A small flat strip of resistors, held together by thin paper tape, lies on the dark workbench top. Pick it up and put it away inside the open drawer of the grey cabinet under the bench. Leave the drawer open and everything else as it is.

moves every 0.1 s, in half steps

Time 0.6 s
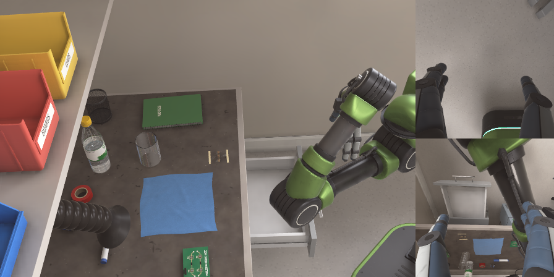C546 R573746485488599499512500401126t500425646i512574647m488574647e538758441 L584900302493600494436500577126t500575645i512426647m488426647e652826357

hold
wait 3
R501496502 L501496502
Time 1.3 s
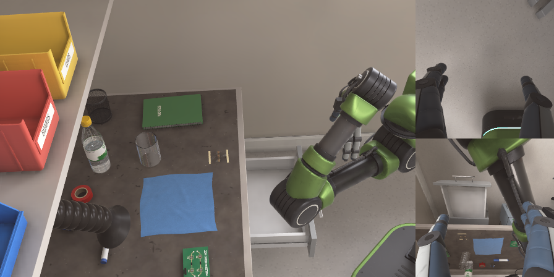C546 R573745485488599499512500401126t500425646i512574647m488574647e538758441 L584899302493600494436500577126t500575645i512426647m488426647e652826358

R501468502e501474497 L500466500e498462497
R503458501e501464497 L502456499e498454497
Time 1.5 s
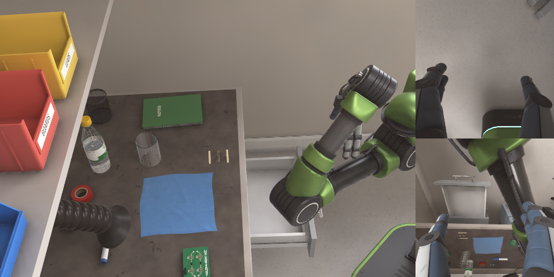C546 R573743485488599499512500401126t500425646i512574647m488574647e538755441 L584897302493600494436500577126t500575645i512426647m488426647e652824358

R503448501e501452497 L503446501e499450498
R503438501e502442499 L503436501e500448500
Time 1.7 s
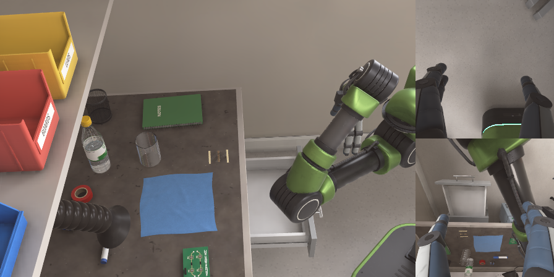C546 R573739485488599498512500401126t500425646i512574647m488574647e538751441 L584893301493600494436500577126t500575645i512426647m488426647e652820358

R501436502e502442499 L501436502e500446500
R501442502e502448499 L501440502e499444498
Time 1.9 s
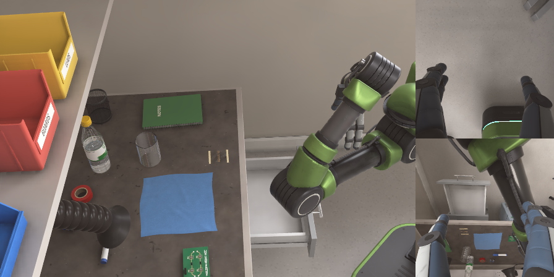C546 R573733485488599498512500401126t500425646i512574647m488574647e538746441 L584887301493600494436500577126t500575645i512426647m488426647e652816358

R501442502e502448499 L501442502e499444498
R501448502e501452497 L501446502e498444497
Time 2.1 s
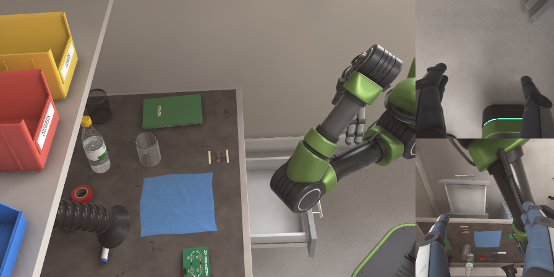C546 R573729485488599499512500401126t500425646i512574647m488574647e538741441 L584882301493600494436500577126t500575645i512426647m488426647e652811358

R501446502e501450497 L501446502e498444497
R504450502e501454497 L501448502e498444497
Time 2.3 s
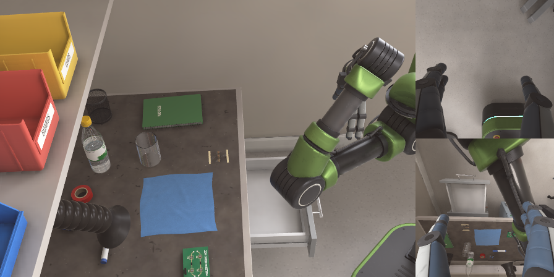C546 R573724485488599499512500401126t500425646i512574647m488574647e538737441 L584878301493600494436500577126t500575645i512426647m488426647e652807358

R503450501e501454497 L501448502e498444497
R503448501e501452497 L501446502e498444497
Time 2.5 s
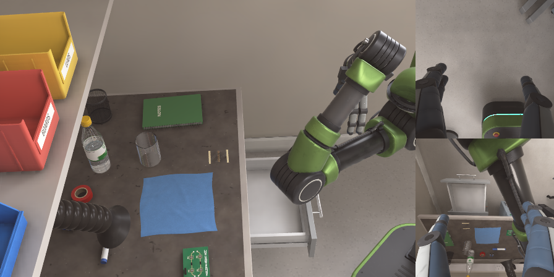C546 R573720485488599498512500401126t500425646i512574647m488574647e538732441 L584874301493600494436500577126t500575645i512426647m488426647e652803358

R501446502e501452497 L501446502e498444497
R501448502e501454497 L501448502e498444497
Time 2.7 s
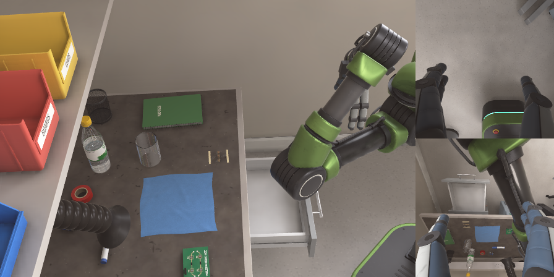C546 R573716485488599498512500401126t500425646i512574647m488574647e538728441 L584869301493600494436500577126t500575645i512426647m488426647e652798358

R501446502e501452497 L503446501e499444498
R501448502e501454497 L503446501e498442497
